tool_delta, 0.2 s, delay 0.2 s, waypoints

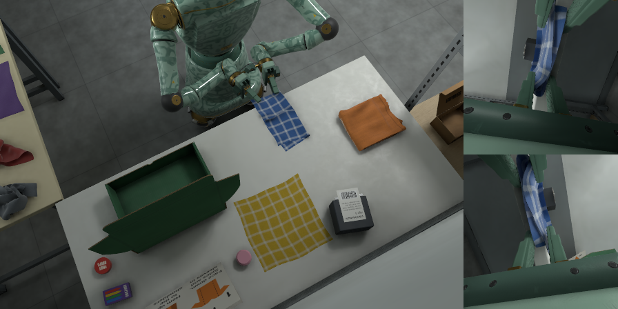R 42 1412 800, 63 0 -78, 0 -100 0, 20. L 118 1411 838, 27 2 -96, 1 100 3, 19. Base. Camera 2210, -4 93 37, 100 5 0

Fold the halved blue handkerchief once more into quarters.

R501502498500500501501 L499499499500501500501 B499500500
